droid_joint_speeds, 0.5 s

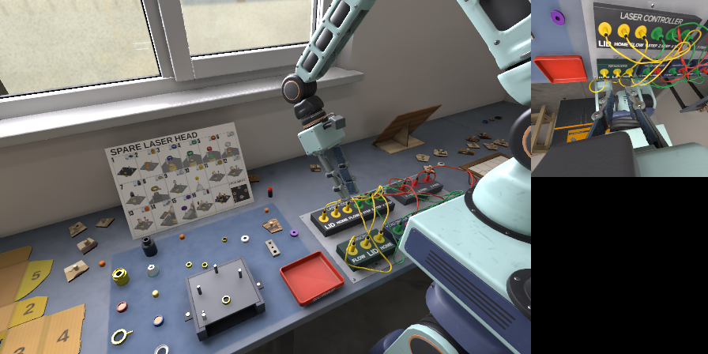R joints -11 40 13 110 -7 68 9, 307 108 174, -55 -21 -81, 34 -94 1, 26. Torso joints 453. Base. Camera -100 497 587, 76 -31 -57, -40 -91 -4

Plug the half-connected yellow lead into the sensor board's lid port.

[0.03, -0.29, 0.04, -0.01, 0.04, 0.10, -0.05, 0.81, 0.000, 0.000, 0.000, 0.000]
